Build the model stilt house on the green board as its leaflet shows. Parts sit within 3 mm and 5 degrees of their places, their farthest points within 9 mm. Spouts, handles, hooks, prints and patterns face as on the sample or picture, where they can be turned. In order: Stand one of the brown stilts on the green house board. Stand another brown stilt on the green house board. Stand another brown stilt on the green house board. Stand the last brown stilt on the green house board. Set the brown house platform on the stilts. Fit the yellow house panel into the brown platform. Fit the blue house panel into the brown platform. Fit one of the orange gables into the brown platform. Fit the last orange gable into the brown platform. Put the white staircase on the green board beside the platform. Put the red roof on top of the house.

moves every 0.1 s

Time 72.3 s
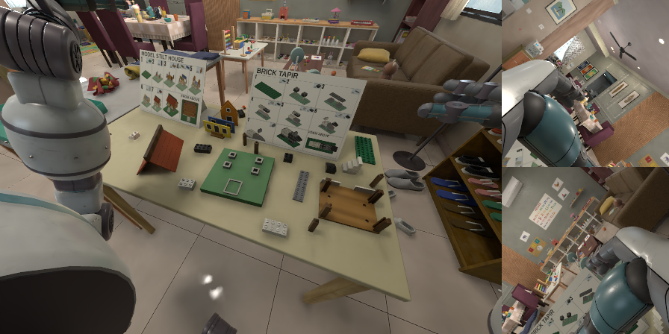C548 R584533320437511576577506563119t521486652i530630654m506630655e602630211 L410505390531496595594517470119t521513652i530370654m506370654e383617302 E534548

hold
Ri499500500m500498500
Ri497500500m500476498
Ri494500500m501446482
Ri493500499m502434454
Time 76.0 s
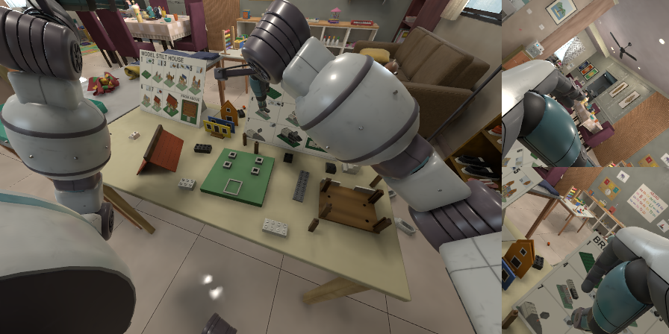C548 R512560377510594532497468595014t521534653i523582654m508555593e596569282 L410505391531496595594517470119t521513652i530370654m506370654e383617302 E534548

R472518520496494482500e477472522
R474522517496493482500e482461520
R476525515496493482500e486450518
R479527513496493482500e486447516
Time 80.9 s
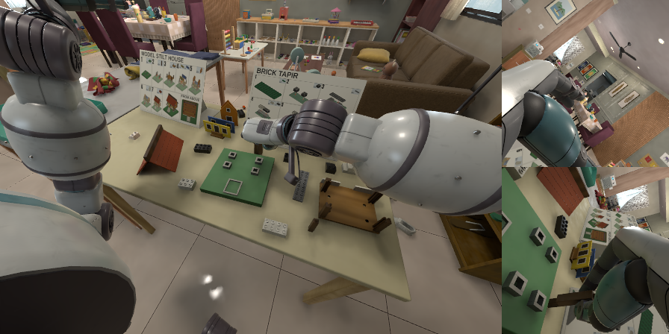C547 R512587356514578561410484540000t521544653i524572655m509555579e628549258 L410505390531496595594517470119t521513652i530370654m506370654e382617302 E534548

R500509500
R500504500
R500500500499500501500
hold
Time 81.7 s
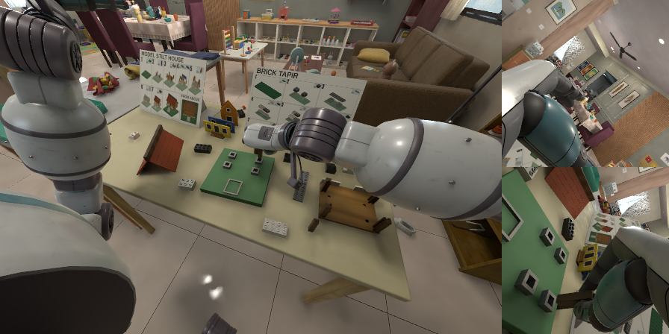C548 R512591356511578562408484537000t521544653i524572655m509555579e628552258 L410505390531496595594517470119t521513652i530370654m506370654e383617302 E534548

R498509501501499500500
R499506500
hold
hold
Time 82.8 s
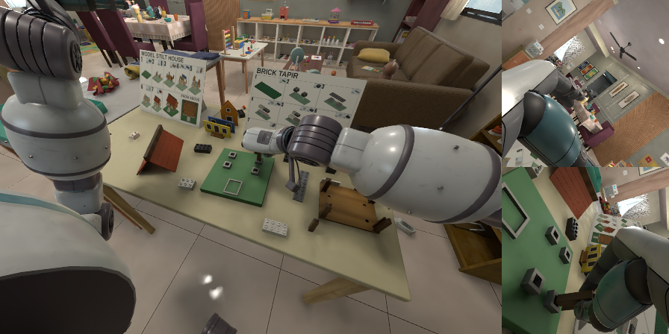C548 R511594357510578562408484536000t521544653i524572655m509555579e628554258 L410505390531496595594517470119t521513652i530370654m506370654e383617302 E534548

hold
R500502500
R500503500
R500505500t503514496m500501500
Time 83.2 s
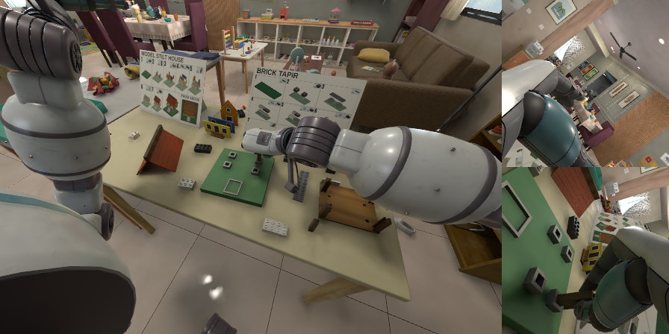C548 R511595357512577562408484537000t521544653i524572655m509555579e628555258 L410505390531496595594517470119t521513652i530370654m506370654e383617302 E534548

R500505500
R500506500
R500499500
hold
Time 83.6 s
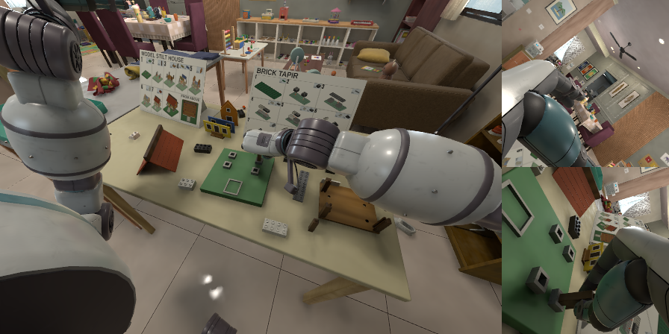C548 R511596357512577562408484537000t522544653i524572655m509556579e627555258 L410505390531496595594517470119t521513652i530370654m506370654e383617302 E534548

hold
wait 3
R500500500t502515495i502485495
R500502499t502516495
R500505499i503484495
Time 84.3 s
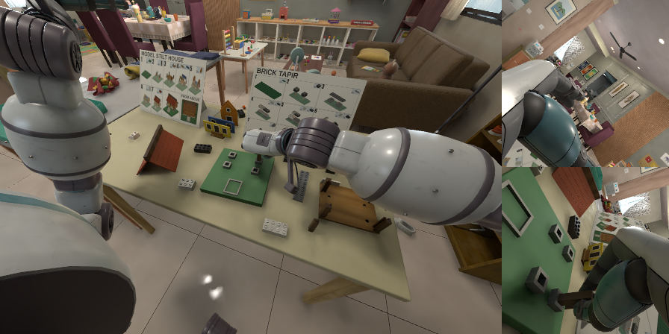C548 R511596357512577562408484537000t522544653i524572655m509556579e628555258 L410505390531496595594517470119t521513652i530370654m506370654e383617302 E534548

R499506500
R500508500
R500509500500499500500
R500500500500500500500
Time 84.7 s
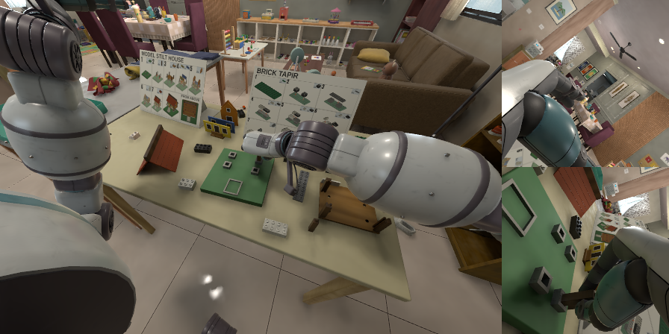C547 R511597357511577563408484536000t520546652i525573655m509556579e628557257 L410505391531496595594517470119t521513652i530370654m506370654e383617302 E534548

hold
hold
hold
hold
hold
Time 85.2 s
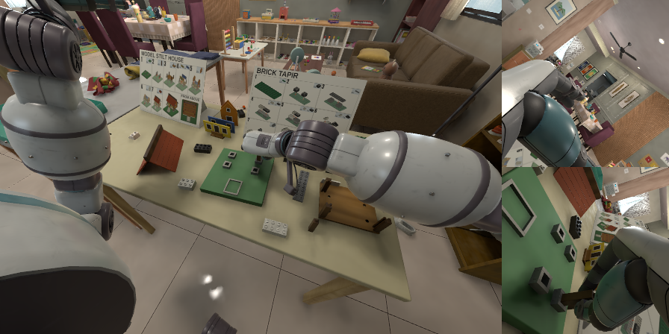C548 R511597357512577562408484537000t521545653i525572655m509556579e627557257 L410505390531496595594517470119t521513652i530370654m506370654e383617302 E534548

Rt504516495i502483493
R501501500t505521493i503477491
R501502500500499501500t505522492
R501504499
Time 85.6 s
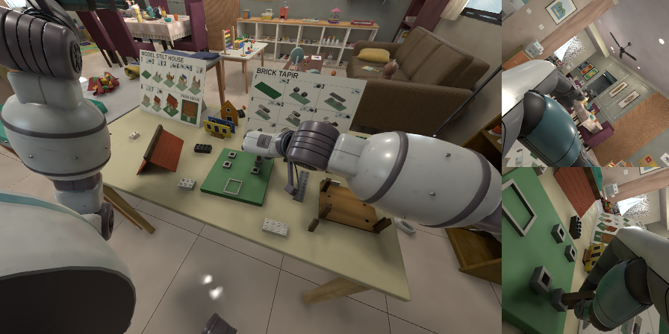C548 R511597357510577563408483536000t521545653i524572655m509556579e628557257 L410505390531496595594517470119t521513652i530370654m506370654e383617302 E534548

R501506500500499501500
R500507500500500501500
R500508500500500502500
R501507500
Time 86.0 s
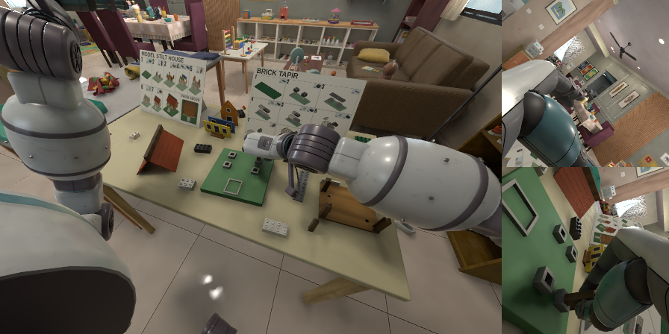C547 R511598357509577563408482535000t520546652i524572655m509556579e628559256 L410505391531496595594517470119t521513652i530370654m506370654e383617302 E534548

R501506500
hold
hold
R500502500t507519494i504479492
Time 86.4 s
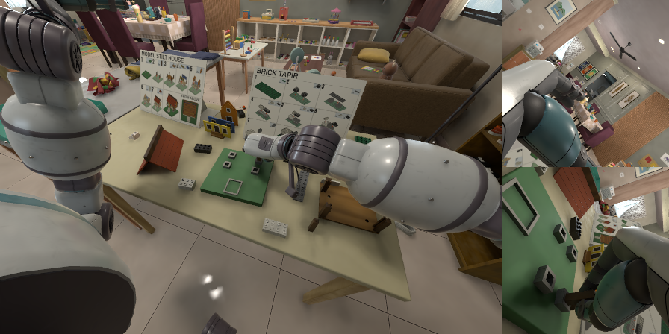C547 R511598357508577563408481535000t520546652i524572655m509556579e628559256 L410505391531496595594517470119t521513652i530370654m506370654e383617302 E534548

R500500500t503509498i502490497
Rt499500500i499500500
Rt499500500i499501500
Rt500500499
Rt501499499i500500499
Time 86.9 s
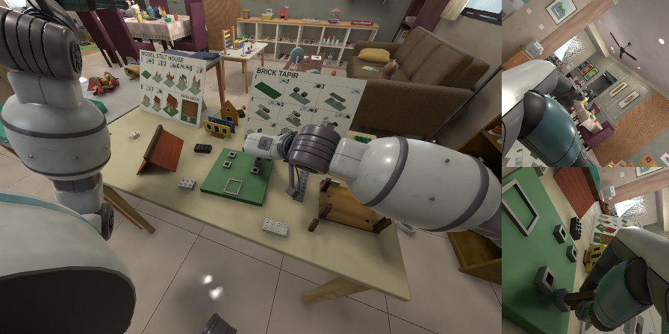C548 R511598357509577563408481535001t519544653i524574656m509556579e628559256 L410505390531496595594517470119t521513652i530370654m506370654e383617302 E534548

Rt501498500i500501500
Rt501494500i500506499m500499502
Rt501490500i499509499m500501505
Rt501492500i499507499m500500506
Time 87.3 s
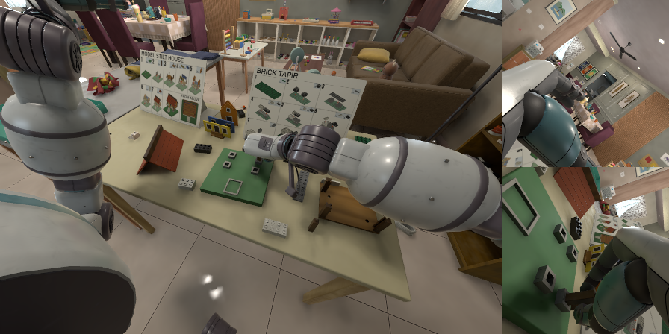C548 R511598357509577563408481535009t521538652i524579655m509556581e628559256 L410505390531496595594517470119t521513652i530370654m506370654e383617302 E534548

Rt500496500i499503500m500496507
R500498500t501499501m500498507
R500494500m500500506
R500488500i500499500m500502504
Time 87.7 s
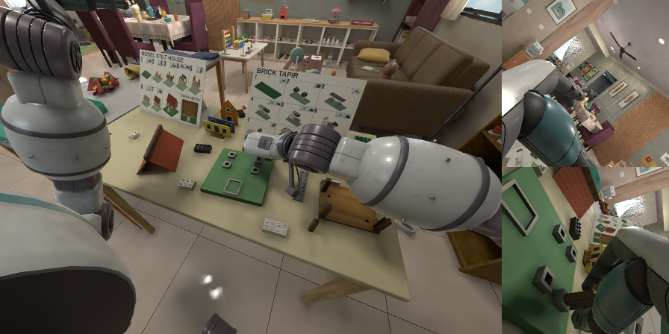C548 R511597357509577563408481535014t521534653i523583655m509554590e628558256 L410505390531496595594517470119t521513652i530370654m506370654e383617302 E534548

R500483499m500500503
R500482499m500500502
R500486500
R500491500
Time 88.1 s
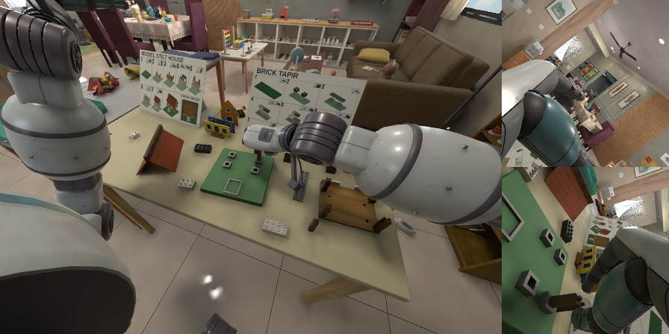C548 R511591356509577563408481535014t522534653i523582655m509554593e629554257 L410505390531496595594517470119t521513652i530370654m506370654e383617302 E534548

hold
hold
hold
R500496501499500500500
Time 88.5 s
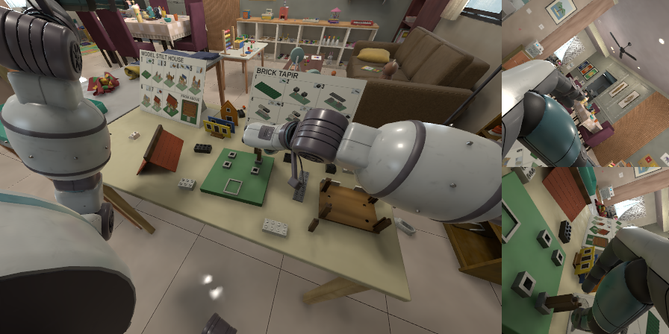C548 R511590356509577563408481535014t522534653i523582655m509554593e629553257 L410505390531496595594517470119t521513652i530370654m506370654e383617302 E534548

R500492502498501500500
R498490510495505499500e492482514
R496492518491509499500
R494496528488511498500
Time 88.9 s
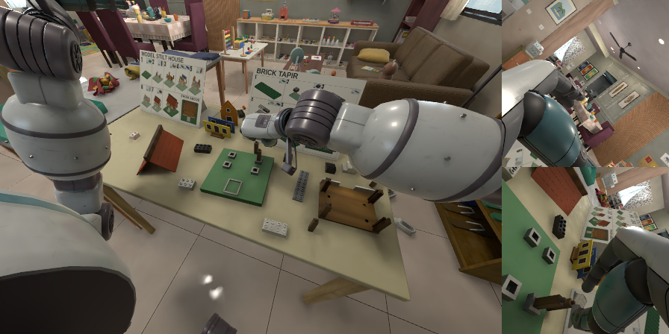C547 R511587361514583555412486544014t522534653i523582655m509554593e625547262 L410505391531496595594517470119t521513652i530370654m506370654e383617302 E534548

R494503533487512498500
R494509531487512498500
R495512525489511499500
R497511515493507499500
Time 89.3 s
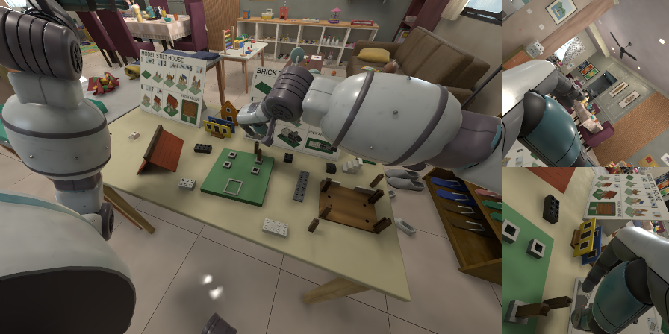C548 R509590372523590537420497560014t522534653i523582655m509554593e614543274 L410505391531497595594517470119t521513652i530370654m506370654e383617302 E534548

R499510506496504499500
R500506501
hold
hold
hold
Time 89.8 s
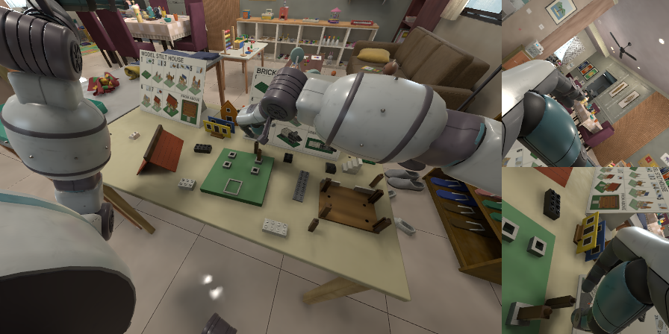C548 R509593373525591534421498561014t522534653i523582655m509554593e611543276 L410505391531496595594517470119t521513652i530370654m506370654e383617302 E534548

R500504500
R500509500
R500516501500500501500e500508499
R499520501t500502500i500499500e500510499
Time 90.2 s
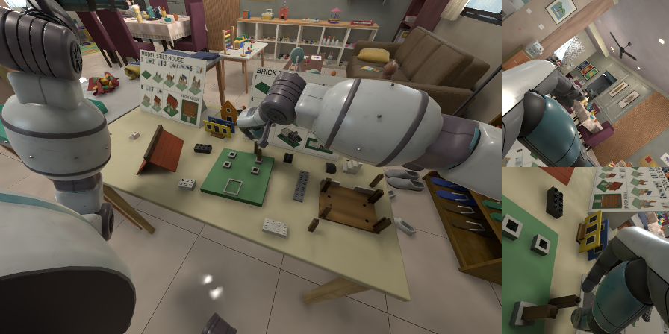C548 R509596373524591534421498561014t522534653i523582655m509554593e611545276 L410505391531496595594517470119t521513652i530370654m506370654e383617302 E534548

R499518501t500506500i501496500
R499513500501500500500
Rt499505500i500496500
Rt500505500i500496500
